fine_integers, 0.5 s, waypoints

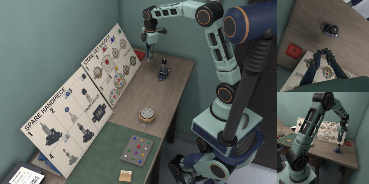R 558 29 970, 1 0 -100, -96 28 -1, 19. Camera -383 925 1914, 55 -47 -69, -66 -76 0
55800,2891,96955,-18776,25066,-60,1864

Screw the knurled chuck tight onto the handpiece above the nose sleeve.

53325,1213,101794,-28744,12604,-55,0
